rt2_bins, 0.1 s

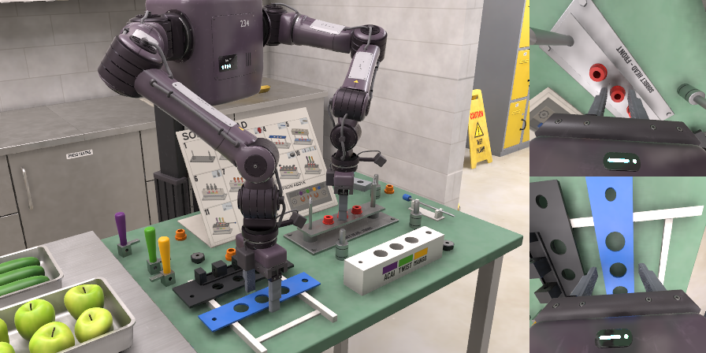R 502 -342 27, -1 0 -100, 97 -26 -1, 74. L 450 45 51, 0 0 -100, 50 -87 0, 36. Base. Camera 1066 -984 604, -61 71 -36, 77 64 -2

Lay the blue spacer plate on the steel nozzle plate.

0 128 128 128 128 128 128 158 128 128 128 128 128 128 171 128 128 128
